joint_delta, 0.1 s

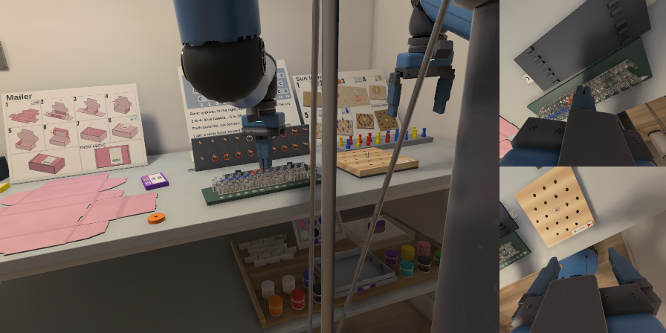R joints -5 -2 119 -1 -109 5, 435 -186 163, 14 0 -99, 0 -100 0, 94. L joints -8 3 94 0 -97 -17, 450 163 57, 0 0 -100, -43 -90 0, 1. Torso joints 755. Base. Camera -223 172 250, 96 4 -28, 2 -100 -8

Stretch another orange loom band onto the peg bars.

R501500500500500500500 L495498502502498324504 B500500500
